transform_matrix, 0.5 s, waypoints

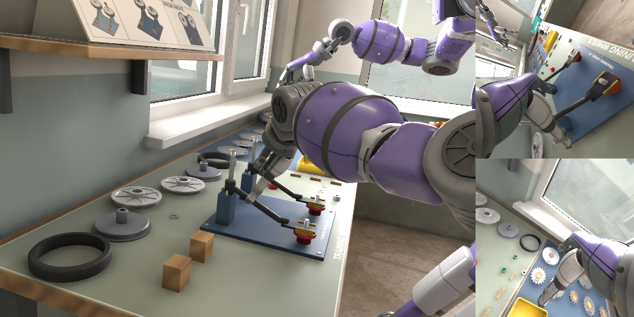R 439 -410 234, 0 0 -100, 100 0 0, 72, tips 15 -12 123, 15 105 124, 6 44 75, -9 40 66. L 396 74 97, 43 -1 -90, -1 100 -1, 72, tips 16 12 123, 15 -105 124, 6 -43 74, -10 -40 66. Base. Camera 231 756 349, 29 -92 -27, -94 -33 10
right matrix: 0.000 1.000 0.000 0.439 1.000 0.000 0.000 -0.410 0.000 0.000 -1.000 0.234; gripper: 0.072; thumb: 0.015 -0.012 0.123; index: 0.015 0.105 0.124; middle: 0.006 0.044 0.075; ring: -0.009 0.040 0.066
left matrix: -0.901 -0.012 0.433 0.396 -0.016 1.000 -0.006 0.074 -0.432 -0.012 -0.902 0.097; gripper: 0.072; thumb: 0.016 0.012 0.123; index: 0.015 -0.105 0.124; middle: 0.006 -0.043 0.074; ring: -0.010 -0.040 0.066
base: 0.000 0.000 0.000

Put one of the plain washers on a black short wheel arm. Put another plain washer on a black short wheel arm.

right matrix: 0.000 1.000 0.000 0.407 1.000 0.000 0.000 -0.372 0.000 0.000 -1.000 0.243; gripper: 0.041; thumb: 0.015 0.007 0.119; index: 0.016 0.078 0.108
left matrix: -0.922 -0.162 0.351 0.425 -0.155 0.987 0.049 0.077 -0.354 -0.009 -0.935 0.148; gripper: 0.037; thumb: 0.015 -0.011 0.113; index: 0.015 -0.079 0.107; ring: -0.010 -0.041 0.066
base: -0.001 0.000 0.000
